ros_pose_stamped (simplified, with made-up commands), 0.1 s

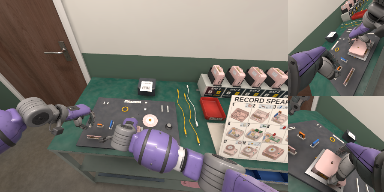R 410 104 50, 7 -1 -100, 100 0 7, 82, tips 15 0 125, 24 97 126, 6 97 125, -10 40 60. L 391 282 135, 0 0 -100, -88 48 0, 13, tips 15 -33 125, 24 -61 126, 6 -61 126, -10 -40 66. Base. Head 5 45. Camera 102 7 624, 71 6 -70, 8 -100 0
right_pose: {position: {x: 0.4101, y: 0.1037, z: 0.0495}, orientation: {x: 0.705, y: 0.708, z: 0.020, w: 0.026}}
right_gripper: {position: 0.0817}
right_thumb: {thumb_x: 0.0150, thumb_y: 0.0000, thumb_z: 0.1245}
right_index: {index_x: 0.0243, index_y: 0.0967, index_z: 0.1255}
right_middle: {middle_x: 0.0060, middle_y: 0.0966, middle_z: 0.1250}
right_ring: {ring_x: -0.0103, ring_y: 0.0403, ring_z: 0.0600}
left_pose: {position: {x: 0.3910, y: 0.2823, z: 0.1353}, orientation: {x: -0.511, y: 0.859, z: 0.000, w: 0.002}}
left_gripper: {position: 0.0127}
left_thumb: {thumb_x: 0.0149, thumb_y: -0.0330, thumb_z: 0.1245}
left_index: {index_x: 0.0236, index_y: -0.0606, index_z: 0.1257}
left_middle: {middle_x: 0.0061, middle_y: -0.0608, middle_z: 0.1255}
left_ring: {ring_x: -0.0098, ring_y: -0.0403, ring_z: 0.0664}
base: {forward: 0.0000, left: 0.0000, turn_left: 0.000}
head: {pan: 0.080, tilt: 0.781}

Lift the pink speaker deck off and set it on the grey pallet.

right_pose: {position: {x: 0.4110, y: 0.1038, z: 0.0551}, orientation: {x: 0.705, y: 0.708, z: 0.019, w: 0.024}}
right_gripper: {position: 0.0672}
right_thumb: {thumb_x: 0.0199, thumb_y: 0.0637, thumb_z: 0.1067}
right_index: {index_x: 0.0222, index_y: 0.0617, index_z: 0.1237}
right_middle: {middle_x: 0.0054, middle_y: 0.0635, middle_z: 0.1190}
right_ring: {ring_x: -0.0104, ring_y: 0.0414, ring_z: 0.0580}
left_pose: {position: {x: 0.3910, y: 0.2823, z: 0.1353}, orientation: {x: -0.511, y: 0.860, z: 0.000, w: 0.002}}
left_thumb: {thumb_x: 0.0155, thumb_y: -0.0325, thumb_z: 0.1250}
left_index: {index_x: 0.0237, index_y: -0.0601, index_z: 0.1258}
left_middle: {middle_x: 0.0061, middle_y: -0.0613, middle_z: 0.1255}
left_ring: {ring_x: -0.0098, ring_y: -0.0403, ring_z: 0.0668}
base: {forward: 0.0000, left: -0.0001, turn_left: 0.000}
